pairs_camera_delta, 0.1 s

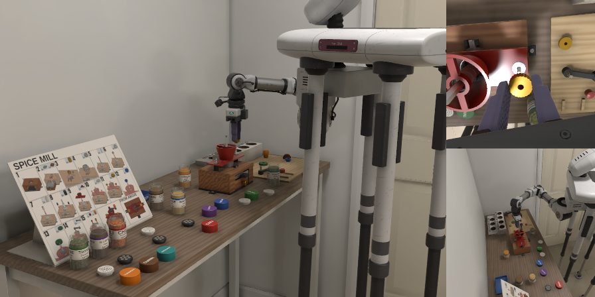R 52 -45 2090, 0 97 23, 36 -21 91, 27. Base. Camera 620, 0 -97 -23

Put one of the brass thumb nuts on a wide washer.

position x=-1 y=+21 z=+3 rotation rx=+0.3 ry=-0.9 rz=-0.2 grip=-27
